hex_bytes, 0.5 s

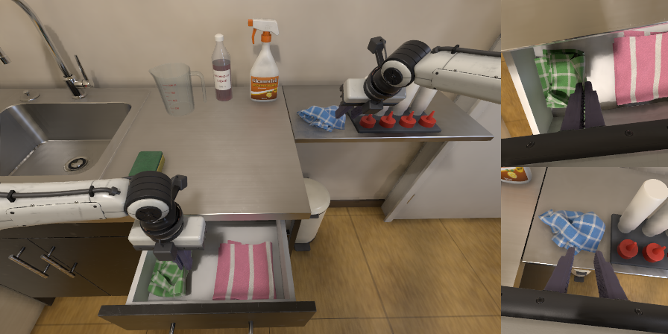R 279 373 578, 0 79 61, 100 0 0, 35. L -151 541 213, 0 100 0, 100 0 0, 3. Base. Head 0 46. Camera 1371, 0 72 70, 100 0 0

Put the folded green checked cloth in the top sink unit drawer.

800800800800800800B9E8008FE8FE800800800F8E800800800800800
